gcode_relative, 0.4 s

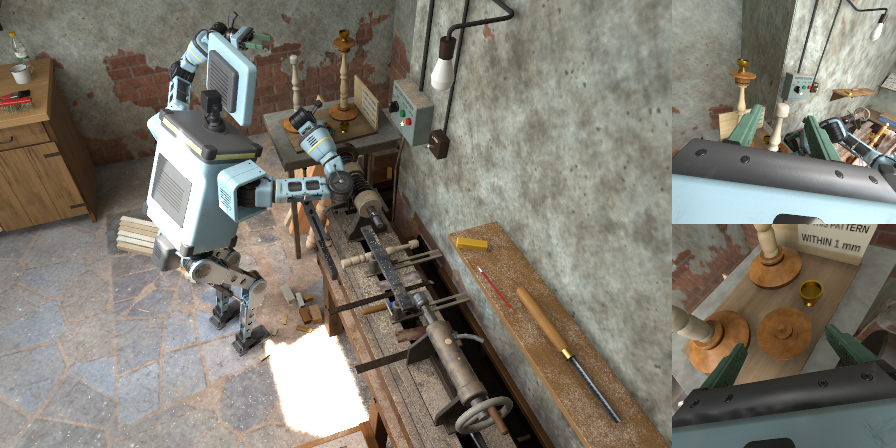R 525 -108 1124, 69 28 -67, 37 -93 0, 110. L 467 157 1425, 49 -87 -3, -87 -49 -2, 60. Base. Camera -635 -1521 2450, 46 52 -72, 75 -67 -1

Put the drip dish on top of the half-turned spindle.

T1 G91 G1 X27.1 Y11.1 Z-30.5
